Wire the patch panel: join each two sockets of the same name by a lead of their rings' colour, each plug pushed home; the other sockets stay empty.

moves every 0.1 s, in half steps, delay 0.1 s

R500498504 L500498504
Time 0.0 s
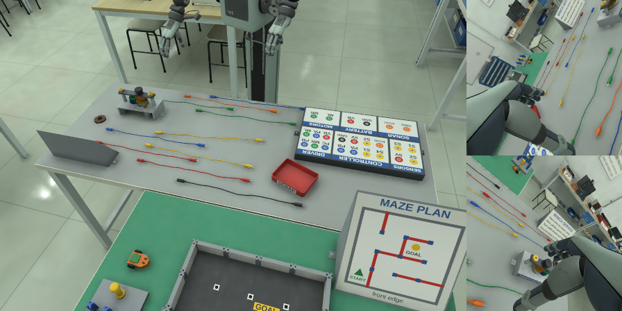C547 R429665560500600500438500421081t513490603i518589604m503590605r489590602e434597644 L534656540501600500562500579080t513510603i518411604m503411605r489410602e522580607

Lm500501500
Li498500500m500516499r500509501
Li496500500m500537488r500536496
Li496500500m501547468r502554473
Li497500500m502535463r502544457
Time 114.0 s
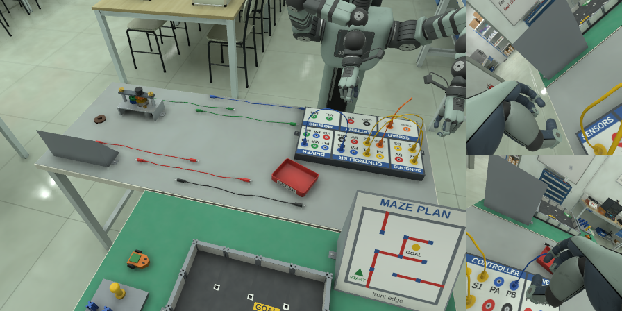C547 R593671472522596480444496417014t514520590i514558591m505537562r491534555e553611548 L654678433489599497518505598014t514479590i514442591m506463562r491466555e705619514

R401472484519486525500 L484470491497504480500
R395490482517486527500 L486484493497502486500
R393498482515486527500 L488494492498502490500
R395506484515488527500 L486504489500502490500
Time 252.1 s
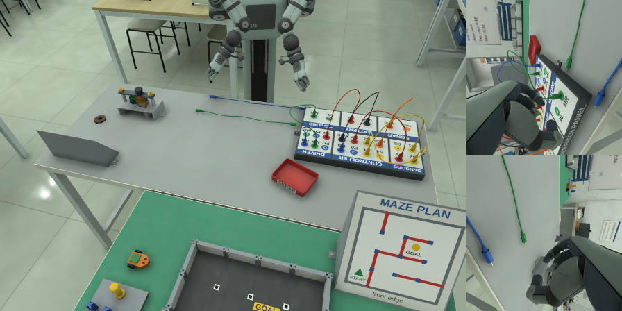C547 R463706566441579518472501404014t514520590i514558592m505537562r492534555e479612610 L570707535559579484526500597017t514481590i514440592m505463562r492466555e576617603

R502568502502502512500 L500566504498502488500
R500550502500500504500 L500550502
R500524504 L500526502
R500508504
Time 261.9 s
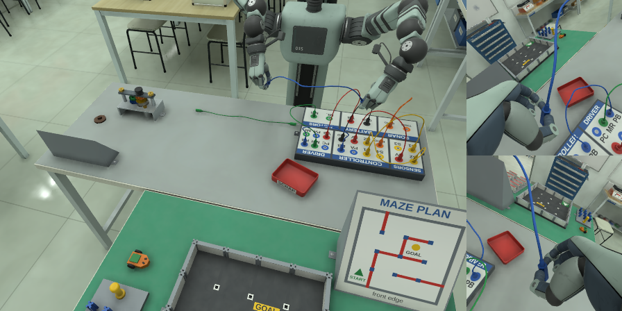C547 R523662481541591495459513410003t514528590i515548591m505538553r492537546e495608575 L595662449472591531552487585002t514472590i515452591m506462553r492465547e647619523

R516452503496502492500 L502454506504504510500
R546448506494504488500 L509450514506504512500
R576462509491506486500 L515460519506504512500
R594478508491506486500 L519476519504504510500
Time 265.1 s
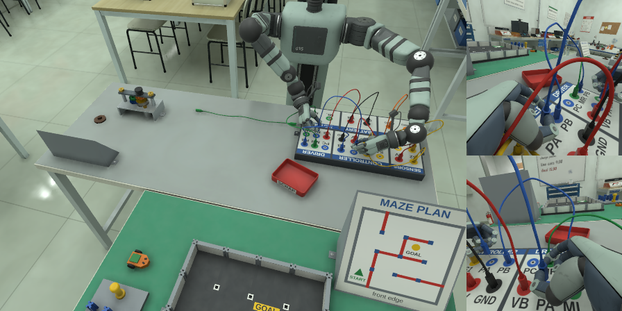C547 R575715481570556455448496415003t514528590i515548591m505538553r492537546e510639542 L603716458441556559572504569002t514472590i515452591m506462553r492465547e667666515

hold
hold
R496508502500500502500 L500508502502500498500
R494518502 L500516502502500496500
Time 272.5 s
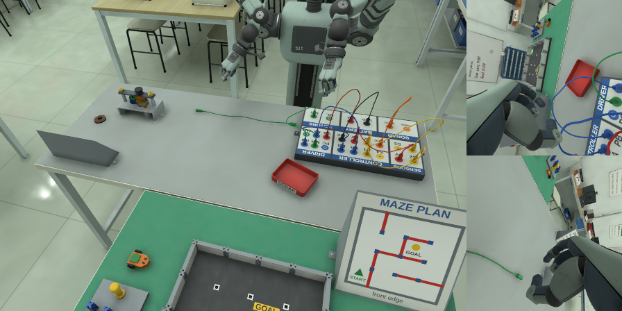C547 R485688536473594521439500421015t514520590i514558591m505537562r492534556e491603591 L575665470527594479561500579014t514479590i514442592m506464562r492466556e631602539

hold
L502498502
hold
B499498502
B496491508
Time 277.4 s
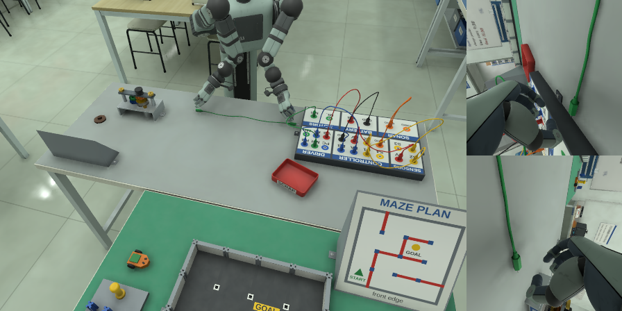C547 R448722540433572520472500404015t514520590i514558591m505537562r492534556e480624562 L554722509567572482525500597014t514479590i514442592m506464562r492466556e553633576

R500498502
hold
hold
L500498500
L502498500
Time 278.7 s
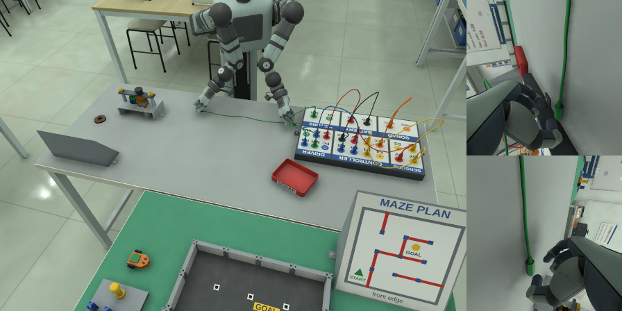C547 R447731540433572519472499404015t514520590i514558591m505537562r492534556e483632558 L555731509567572481527500596014t514479590i514442592m506464562r492466556e555640573

R500522504 L500522504
R500510502 L498510502
hold
R500502502 L500502502
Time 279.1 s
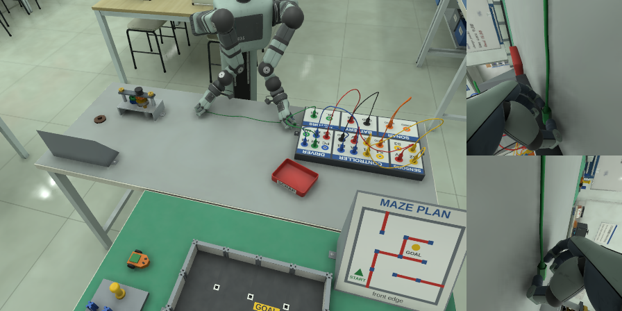C547 R447733540433572519472499404014t513521590i514558591m505537562r492534556e484635557 L555733509567571481527500596014t514479590i514442592m506464562r492466556e554643572

hold
Rt501500501i500500501
hold
Rt501501501i500499501 Li500502500
R500502502t501505500i500496500 Lt501497500i501505500
Ri500495500 Lt501496500
Li501505500
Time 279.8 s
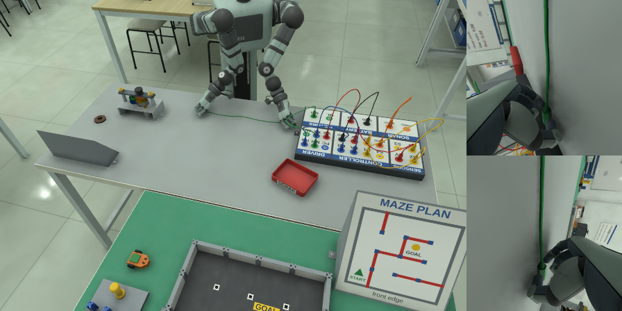C547 R447733540433572519472499404012t513523590i514557592m505537562r492534556e483635557 L555733509567571481527500596011t514478590i514444591m506464562r492466556e554643572

Ri501495500 Lt500497500i500505500
Ri501495500
Rt501502500i501495500 Lt500498500i500505500
Rt501502500i501495500 Lt500498500
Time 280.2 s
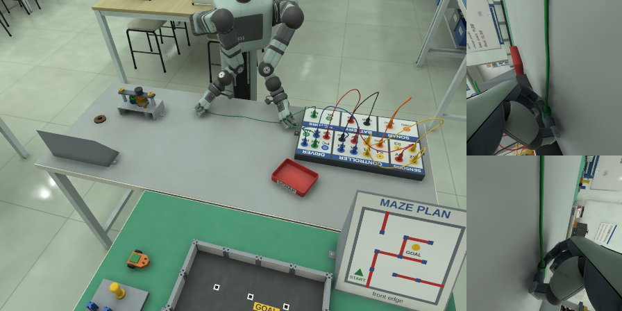C547 R447733540433572519472499404006t514526590i515552591m505537562r492534556e483635557 L555733509567571481527501596006t514475590i515448591m506464562r492466556e554643572

Rt500503500i500495500 Lt500497500i500505500
Rt500501499i500498499 Lt501499499i501503499
Rt501507496i501492495m500500498r500500498 Lt501492496i502508495m500500498r500500498
Rt502513493i503487492m500500497 Lt502486492i503514491m500500497
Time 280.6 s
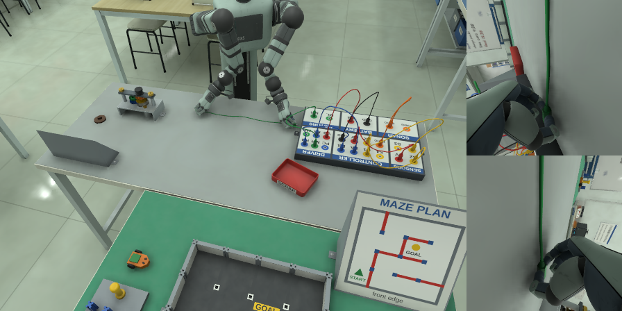C547 R447733540433572519472499404004t514527590i515550591m505537562r492534556e483635557 L555733508567571481527501596004t514474590i515451592m506464562r492466556e554643572

R502500504t502515492i503485491r500500497 L498500504t502485492i503514491r500500497
R504492502t502516492i503485492m500500497 L496492504t502484492i503515492m500500497
R504482502r500500498 L494482504m500500497r500500498
R508464502t502511495i502489494m500500497r500500498 L492462504t501489495i502511494r500500498
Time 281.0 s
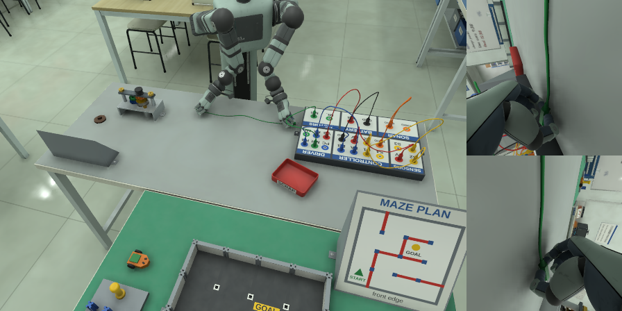C547 R448732540433572519472499404001t514529589i516548591m506537558r492534552e483633557 L554732509567572481527500596001t515472589i515452591m506464558r492466552e554641572

R510444500500500498500t501506497i501493496r500500498 L490444506500498502500t500494497i501507496m500500497r500500498
R510418498500498494500t501506498i501493497m500500497r500500498 L492420506504492508500r500500498
R510400498500498488500r500500498 L496400504507486516500m500500497r500500498
R508392500499496482500m500500498r500500498 L502392504509484522500t501493497m500499498r500500498
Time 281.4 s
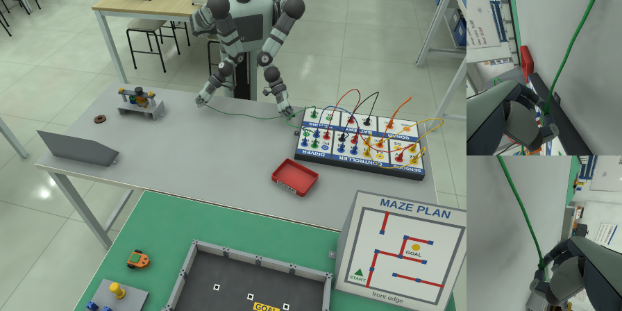C547 R450716539437575518473500404002t515528590i515548591m506537555r492534550e477617566 L553717509564576487522499598002t515472590i515452591m506464554r492466550e556630577

R506392500499496480500e405404574 L504392504509482524500
R504392498499496480500m500501498r500501498 L506392502507478526500
R504392498499496480500 L504390502507478526500m500499499r500499499e529460531
R504392498499496480500 L504390502507478526500
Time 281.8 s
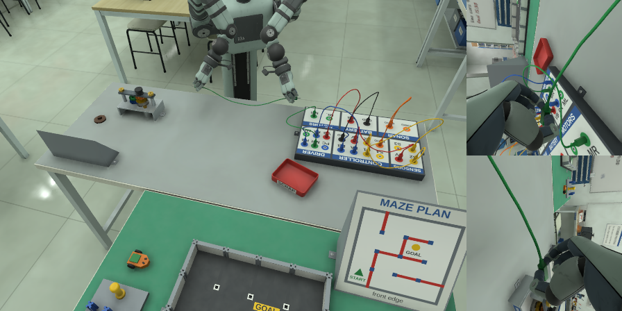C547 R451694538448584516476503403003t515528590i515548591m506538553r492535547e457599584 L553695510550587500508496600002t515472590i515452591m506463553r492466548e563618585

R506390498499496480500 L506390502505478528500
R506390496499496480500r500501500e404492552 L506390502503478528500
R508392496499498480500e392518510 L508392504503478526500r500499499
R516398489499498478500t501508496i502493496e416526491 L512404504503478526500
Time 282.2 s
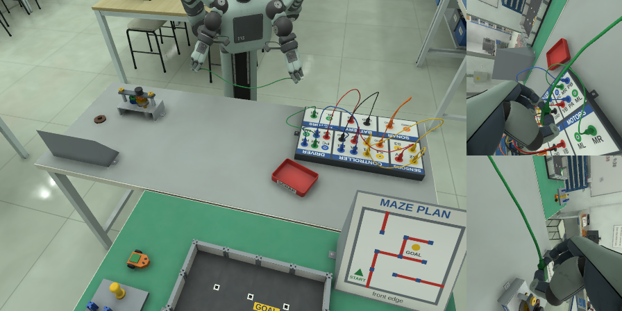C547 R453674538459590514480505402003t515528590i515548591m506538553r492535547e442594596 L554674511533594508495493600002t515472590i515452591m506462552r492465548e565613589

R529410479501496478500t501510495i502491495e462514492 L518420503503480524500
R554436462501496478500t501511494i502490493e516496493 L536440507501480522500
R576466449501498478500t500507497i500494496r500501499e554488490 L553460512499482520500
R588486442499498480500e563494473 L563482511499484518500
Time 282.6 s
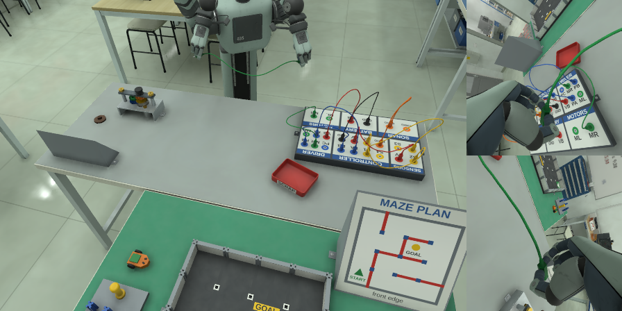C547 R461658531475596513483509402002t515528590i516548591m506538553r492536547e432597595 L558659511516598514482489598002t515472590i515452591m506462552r492464547e565610593

R590496440499496480500i501493496 L561494512499486516500
R586500438501496480500t501509496i502491495 L554498510499488514500
R584502439501498480500t501511495i502489494 L550498510499488514500
R584500441499498480500t502513494i502488493 L553500512498488512500
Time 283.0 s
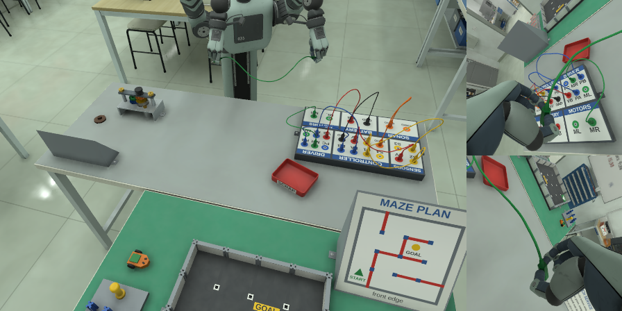C547 R480658517488598514487512402002t514528590i516548591m506538553r492537546e445597588 L570658513502599514474487596002t515472590i515452591m506462552r492464547e575610595

R586500442499498480500t502514492i501487491 L555500514498488512500
R586500440501498478500t503515491i502485490 L555498514499488514500
R586500440501498478500 L555498512497488514500
R584500439501498480500 L554500510496488512500
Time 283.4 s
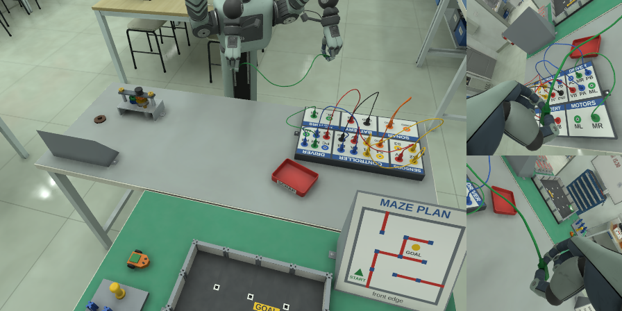C547 R500658502505599514490515402002t515529589i515548591m506538553r492537546e460604575 L582658515490599512466485593002t515472590i515452591m506462552r492464547e586611599

R584500441501498480500t501515492 L552500510496488512500
R584500441501498480500 L548500510498488512500
R584500439501498478500 L544504510496488512500
R582510439501500478500 L547516512495486514500
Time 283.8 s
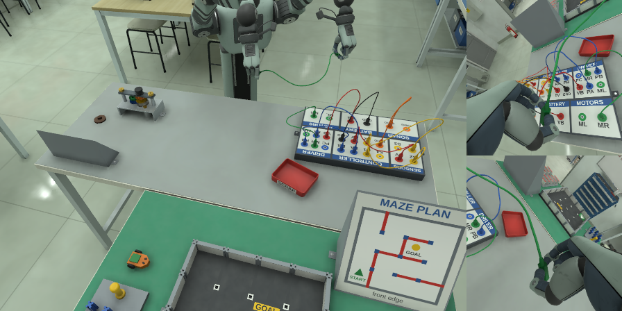C547 R518658489518597516494517402001t515529589i515548591m506538552r492537546e477616567 L593658516480598509459484590002t515472590i515452591m506462552r492464547e593613601

R576524445501500476500 L551530512495482520500
R560552459501498476500 L542554510493478522500
R537580472503498476500e501560466 L528576507491476522500
R515598483503500476500e472542463 L512592506489476522500e575570523
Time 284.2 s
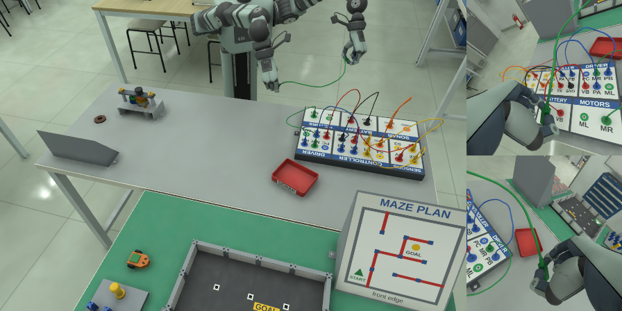C547 R532667480531593518498520402001t515529589i515548591m506538552r492537546e487630561 L602667517467594502450481585002t515472590i515452591m506462552r492464547e602618605

R506600492503500480500t500511495i502489493e452532462 L504596506489476522500
R504582496501500484500t499506497i501493496e453528468 L502582504491480520500
R504560500502500488500t500505498 L500560504493484514500
R500530502 L500530504494492508500
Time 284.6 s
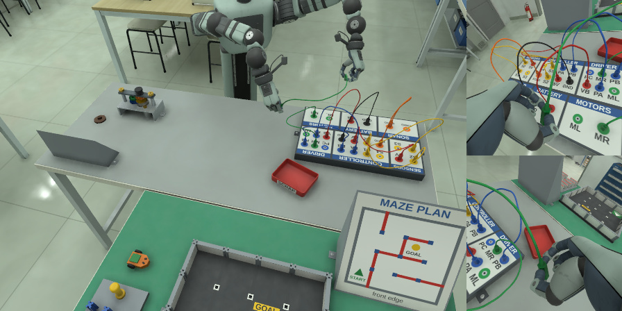C547 R534685477543588520500522402002t514529590i516548591m506538552r492537546e478637554 L603685517454588489440478577002t515472590i515452591m506462552r492464547e616632610

hold
L498498502
hold
hold
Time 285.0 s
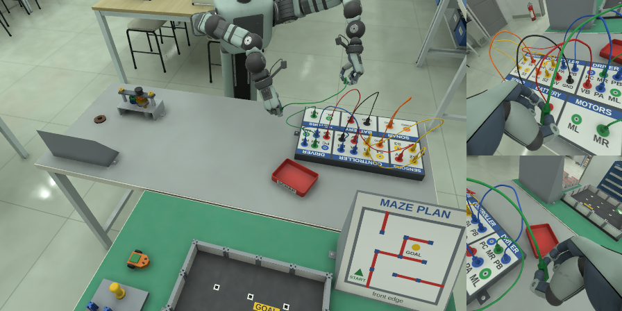C547 R535688477545587520501522402003t515528590i515548591m506538552r492537546e476639552 L603688518452587487439478576002t515472590i515452591m506462552r492464547e619635611

hold
R494500504 L496498502
R492500506 L494498502
hold
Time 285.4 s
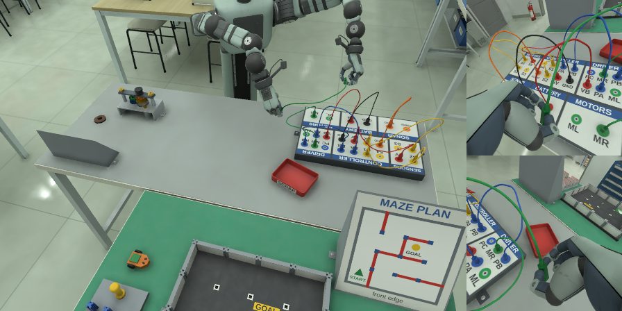C547 R534688477545587520501522402003t515528590i515548591m506538552r492537546e476638552 L603688517452587487439478576002t515472590i515452591m506462552r492464547e618635611

hold
hold
hold
Lt500493497
R496486504500500496500 L498484502498498500500
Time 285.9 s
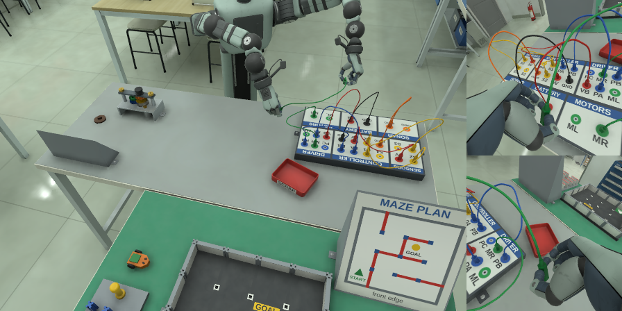C547 R534688477545587520501522402003t515528590i515548591m506538552r492537546e475638552 L603688517452587487439478576002t515472590i515452591m506462552r492464547e618635611

R498460504498502492500 L496460502496498502500
R498430504498504490500 L496430502492496506500
R498408506497504486500 L494406502488494508500
R508398508497504482500 L494400500486492511500
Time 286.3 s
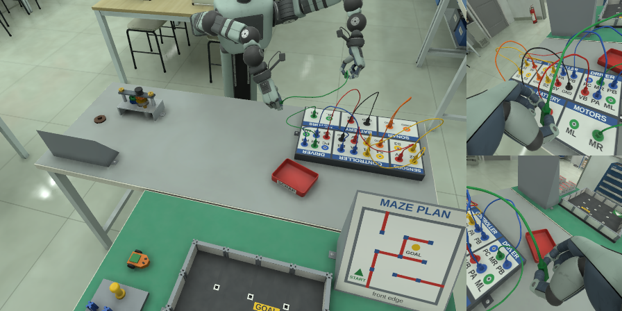C547 R535678477550585518500521402003t515528590i515548591m506538552r492537546e474635553 L602678517449584482438479576002t515472590i515452591m506462552r492464547e618632613

R522400511497504480500 L488404494484494511500
R547422518499504480500 L481424487486494511500
R573452523497504480500 L473450477488494508500
R591486528497506482500 L467478469490496508500
